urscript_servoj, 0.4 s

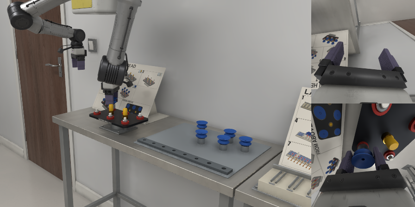R joints -14 -4 -68 92 -14 -90 110, 78 121 103, 0 0 -100, -68 -74 0, 51. L joints -66 18 39 130 44 -76 -16, 24 474 231, 0 0 -100, 0 100 0, 94. Torso joints 675. Base. Camera -478 -1253 489, 49 83 -26, 86 -50 1
servoj([-0.2467, -0.0618, -1.1884, 1.6126, -0.2487, -1.5745, 1.9163]) # right
rq_move(118) # right
servoj([-1.1500, 0.3178, 0.6813, 2.2628, 0.7663, -1.3326, -0.2717]) # left
rq_move(0) # left
set_torso([0.675])
set_base([0.000, 0.000, 0.0000])

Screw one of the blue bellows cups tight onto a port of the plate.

servoj([-0.4093, -0.1420, -1.0068, 1.6142, -0.4171, -1.5041, 2.6775]) # right
rq_move(145) # right
set_base([0.000, 0.000, -0.0002])
